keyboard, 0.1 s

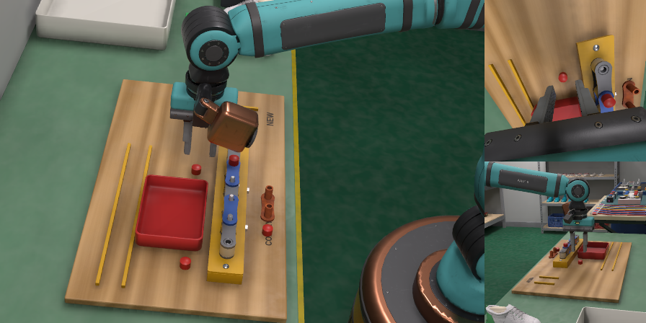R 17 897 1125, 0 100 0, 100 0 -4, 34. Camera 972, 6 63 77, 99 -10 0

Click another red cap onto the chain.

-
